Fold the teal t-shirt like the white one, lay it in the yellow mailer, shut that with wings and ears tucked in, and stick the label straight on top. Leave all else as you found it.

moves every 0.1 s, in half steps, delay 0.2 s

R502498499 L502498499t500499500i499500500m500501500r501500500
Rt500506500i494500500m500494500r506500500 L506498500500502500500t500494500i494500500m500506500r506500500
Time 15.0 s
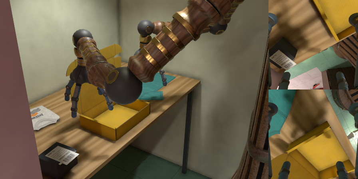C526 R515660616500600500460500408195t500390679i609500679m500609679r391500679e613594650 L450651538500600500540500592195t500610679i610500679m500390679r390500679e494588443

R502496499500502500500t500512500i489500500m500489500r511500500 L510498501500506500500t500488500i488500500m500512500r512500500
Rt500511500i489500500m500489500r511500500 L516498502500510500500t500489500i488500500m500512500r512500500
R502496499500502500500t500509500i489500500m500489500r511500500 L518498503500512500500t500491500i489500500m500511500r511500500
R503496497500504500500t500506500i489500500m500489500r511500500 L520498501500512500500t500494500i489500500m500511500r511500500
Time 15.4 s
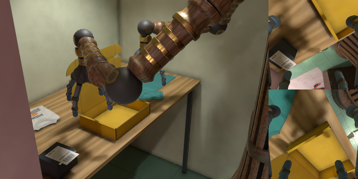C526 R515660616500600500460500409179t500401679i599500679m500599679r401500679e614594650 L451651538500600500544500590178t500599679i599500679m500401679r401500679e495588443

R503496497t500505500i489500500m500489500r511500500 L520498503500512500500t500495500i489500500m500511500r511500500
R502496499500504500500t500505500i489500500m500489500r511500500 L522498504500512500500t500495500i489500500m500511500r511500500
R502494499t500507500i489500500m500489500r511500500 L522498504500514500500t500493500i489500500m500511500r511500500
R502494499500504500500t500508500i489500500m500489500r511500500 L524498504500516500500t500492500i489500500m500511500r511500500
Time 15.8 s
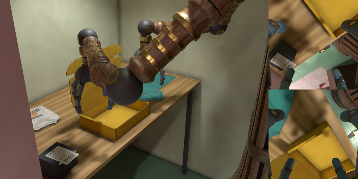C526 R515659616500600500457500410159t500408679i587500679m500587679r413500679e614595650 L456651539500600500552500586158t500592679i586500679m500414679r414500679e495589443

R502494499502504501500t500508500i489500500m500489500r511500500 L524496504500516500500t500491500i489500500m500511500r512500500
R503496497502504501500t500508500i489500500m500489500r511500500 L526496505500516500500t500491500i488500500m500512500r512500500e494492500
R503496497500504500500t500509500i489500500m500489500r511500500 L528496506501518498500t500491500i488500500m500512500r512500500e492492500
R502494499500504500500t500509500i488500500m500488500r512500500 L528498506501518498500t500491500i488500500m500512500r512500500e494496500
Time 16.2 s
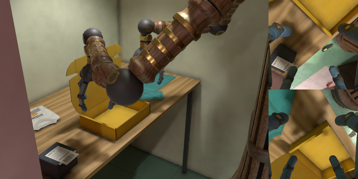C526 R515658616500600500455500411136t500418679i574500679m500574679r426500679e614595649 L460651540500600500562501579135t500581679i573500679m500427679r428500679e495588442

R502494499500504500500t500509500i488500500m500488500r512500500 L526498505500518500500t500491500i488500500m500512500r512500500e495498503
R503494497500506500500t500509500i488500500m500488500r512500500 L528496506500518500500t500491500i488500500m500512500r512500500e497496503
R503494497500506500500t500511500i487500500m500487500r513500500 L529496506500518500500t500489500i488500500m500512500r512500500e497496503
R503494497500504500500t500512500i487500500m500487500r513500500 L529498506500520500500t500488500i487500500m500513500r513500500e495496503
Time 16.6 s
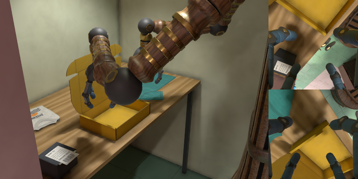C526 R516658615500600500451500413111t500429679i560500679m500560679r440500679e614596649 L466650542500600500572500569109t500570679i559500679m500441679r441500679e494588442

R503494497500504500500t500512500i487500500m500487500r513500500 L529498506500520500500t500488500i487500500m500513500r513500500e495496503
R502494499500506500500t500513500i487500500m500487500r513500500 L529496506500520500500t500487500i487500500m500513500r513500500e495494505
R502494499500506500500t500513500i487500500m500487500r513500500 L531496507501520498500t500487500i487500500m500513500r513500500e495494505
R505494497500504500500t500513499i494500499m500494499r506500499 L533498507501520498500t500487500i494500500m500506500r506500500
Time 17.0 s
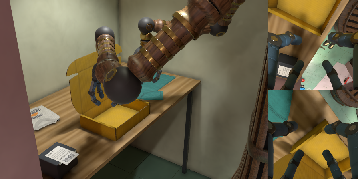C526 R516656615500600500448500415081t500444679i545500679m500545679r455500679e614596648 L472650544499600500582501557080t500555679i544500679m500456679r456500679e494587442

R503492497500504500500t500513499i494500499m500494499r506500499 L531498507500520500500t500487500i494500500m500506500r505500500
R503492497502506501500t500513500 L531496507500520500500t500494499i498500499m500502499r502500499
R503494497502506501500t500505498i489500496m500489496r511500496 L531496507500520500500t500493497i487500495m500513495r513500495
R503494497500504500500t500501500i498500500m500498500r502500500 L529498506500520500500t500497500i499500500m500501500r501500500
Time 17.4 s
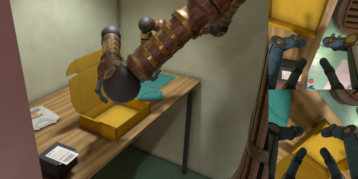C526 R516655615500600500445500416059t500459679i537500679m500537679r463500679e614597648 L478650545500600500589500546058t500541679i536500679m500464679r463500679e493586442

R502494499500504500500t500501500i501500500m500501500r499500500 L529498506500522500500t500495499i494500498m500506498r506500498
R502494499500506500500t500510497i491500496m500491496r509500496 L531496507501520498500t500488496i485500493m500515493r515500493
R503494497500506500500t500501500i502500501m500502501r498500501 L531496507501520498500t500499500i504500501m500496501r496500501e490490508
R503494497500504500500t500502499i497500499m500497499r503500499 L529496506500520500500t500501502
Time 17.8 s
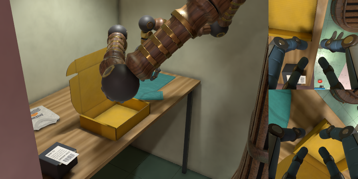C526 R516654615500600500441500419048t500465678i532500677m500532677r468500677e615597647 L485649547500600500596500529041t500533677i527500676m500473676r473500676e492586443

R503494497500504500500t500507497i489500496m500489496r511500496 L529498506500520500500t500505503i512500505m500488505r488500505
R503494497500506500500t500500501i499500500m500499500r501500500 L529498506500520500500
R503494497t500505499i493500498m500493498r507500498e495492511 L528496506500518500500
R503494497499504502500t500494503i511500504m500511504r489500504e492482521 L528496506500518500500
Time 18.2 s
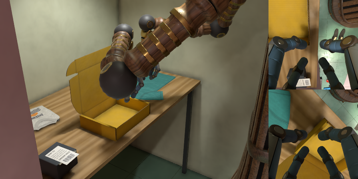C526 R517653615500600500439500421035t500470676i525500675m500525675r475500675e615598646 L491649549500600500599500516049t500534679i534500678m500466678r466500678e491584444

R502494499500504500500t500496502e492482521 L528498506500518500500
R502494499500504500500e492488512 L526498505501516498500
R503494497500504500500i504500502m500504502r496500502 L526498503501516498500
R503494497500504500500 L526498503500516500500
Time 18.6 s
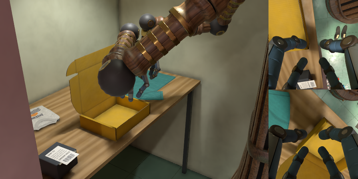C526 R517652614500600500436500423048t500466679i533500678m500533678r467500678e614595650 L497649550500600500600500501049t500535679i534500679m500466679r466500679e489583447

R503496497500504500500 L524498504500516500500
R503496497500504500500 L522498504500514500500
R502496499500504500500 L522498504500514500500
R502496499500504500500 L520496503500512500500e492490508
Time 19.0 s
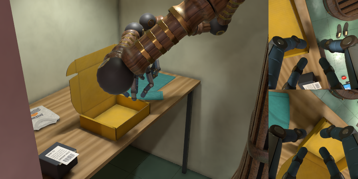C526 R517652614500600500434500425050t500465679i535500679m500535679r465500679e614595650 L502649552500600500599500489049t500535679i534500679m500466679r466500679e488582449

R503496497 L518496503500512500500
R503494497500502500500 L516498500500512500500
R503496497500502500500e492490512 L516498500502510499500
R501496498500502500500e491486516 L512498501502506501500
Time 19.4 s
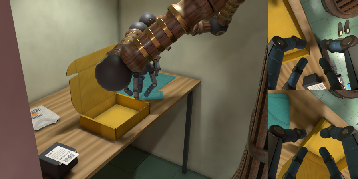C526 R517651614500600500432500427050t500465679i535500679m500535679r465500679e614595649 L506648553500600500598500480049t500535679i534500679m500466679r466500679e487581450

Re492492508 L506500500500502500500
hold
L501498498
hold
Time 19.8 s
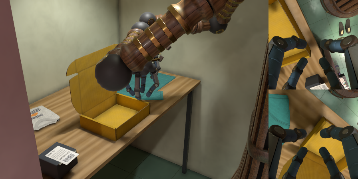C526 R517651614500600500431500427050t500465679i535500679m500535679r465500679e614593651 L507648553500600500597500477049t500535679i534500679m500466679r466500679e487581451

hold
R503498497
R504498495 L503498497
hold
hold
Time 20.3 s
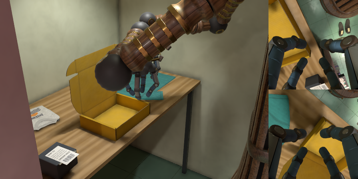C526 R517651614500600500431500427050t500465679i535500679m500535679r465500679e614594651 L507648553500600500597500477049t500535679i534500679m500466679r466500679e487581451

hold
Re499510489
Re504526472
Re505536458
Re503538453 L501498496
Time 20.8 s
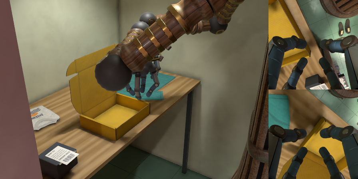C526 R517651614500600500431500427050t500465679i535500679m500535679r465500679e615596648 L507648553500600500597500477049t500535679i534500679m500466679r466500679e487581451

Re501538452
Re501536452
Re499534452
Re498530454
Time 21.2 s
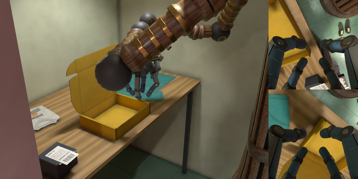C526 R517650614500600499431500427050t500465679i535500679m500535679r465500679e616603640 L507648553500600500597500477049t500535679i534500679m500466679r466500679e487581450

Re497522466
hold
R502498499
hold
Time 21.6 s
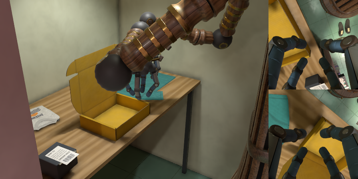C526 R517651614500600499431500427050t500465679i535500679m500535679r465500679e616609630 L507648553500600500597500477049t500535679i534500679m500466679r466500679e487581450

hold
hold
Le489486503
Le473464507
Le464450511
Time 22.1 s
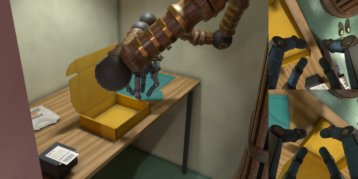C526 R517650614500600500431500427050t500465679i535500679m500535679r465500679e616609631 L507648553500600500597500477049t500535679i534500679m500466679r466500679e487581450

Le461444512
Le463444513
Le467446516
Le469444516
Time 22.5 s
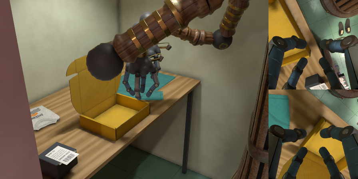C526 R517650614500600500431500427050t500465679i535500679m500535679r465500679e616609631 L507648553500600500597500477049t500535679i534500679m500466679r466500679e478568453

Le470442519
Le474444520
Le475444522
Le477442525
